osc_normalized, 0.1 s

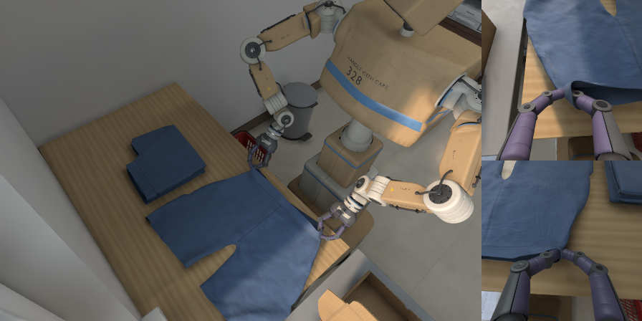R 416 -178 51, 65 7 -76, 3 -100 -7, 0, tips 0 -9 143, 0 6 143. L 411 205 50, 64 -2 -76, 0 -100 3, 0, tips 0 11 145, 0 -2 142. Base. Camera 988 383 1157, -40 -44 -80, -78 62 4

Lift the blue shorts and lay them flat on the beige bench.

[-0.060, 0.000, -0.022, 0.000, 0.000, 0.000, 1.00, 0.000, 0.000, 0.000, 0.000, 0.000, 0.000, -0.039, 0.001, -0.018, 0.000, 0.000, 0.000, 1.00, 0.000, 0.000, 0.000, 0.000, 0.000, 0.000, 0.000, 0.000, 0.000]
